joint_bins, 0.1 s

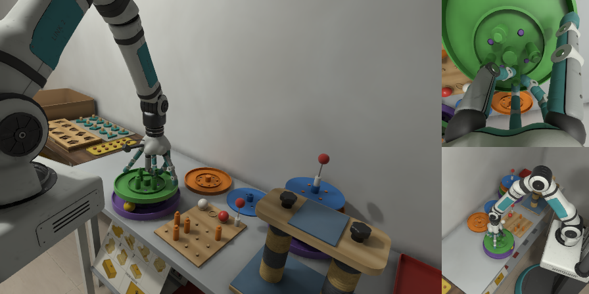R joints -3 34 117 0 28 -3, 521 25 97, 2 0 -100, 100 10 2, 12, tips 0 -12 144, 100 -32 140, 8 12 144, -8 12 145, -89 -29 145. Torso joints 746. Base. Camera -172 -459 583, 86 31 -40, 37 -92 9

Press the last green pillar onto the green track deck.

128 126 128 128 130 128 0 128 128 128 128 128 128 128 128 128 128 128 128 128 128 128 128 128 128 128
